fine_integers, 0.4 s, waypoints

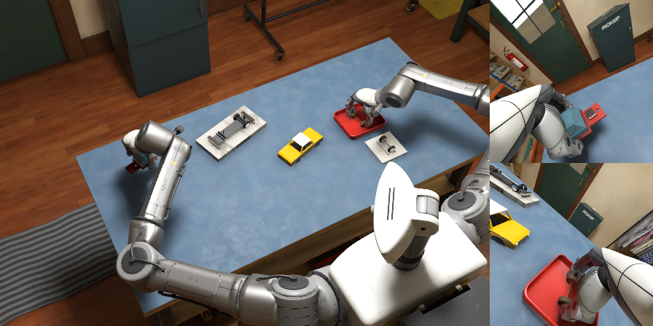R 663 -364 23, 0 0 -100, 99 16 0, 51, tips 13 17 134, 25 84 136, 7 84 135, -11 47 60. L 771 347 103, 0 0 -100, -95 -30 0, 46, tips 13 -18 134, 26 -81 136, 7 -81 136, -12 -46 60. Base. Camera -300 551 1477, 53 -27 -80, -45 -89 0
66342,-36394,2284,20367,23914,43,5117,1299,1650,13394,2537,8367,13552,696,8408,13534,-1109,4679,6026,77096,34655,10335,25299,-18612,-9,4621,1326,-1824,13416,2580,-8072,13554,677,-8059,13585,-1153,-4628,6022,0,0,0

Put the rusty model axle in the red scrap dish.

66360,-36396,2613,20375,23913,22,5499,1282,1453,13410,2556,8592,13562,698,8612,13564,-1108,4686,6028,77101,34620,10362,25290,-18607,-1,3142,1725,-3323,13217,2530,-7508,13415,670,-7184,13350,-1156,-4632,6018,-6,12,1
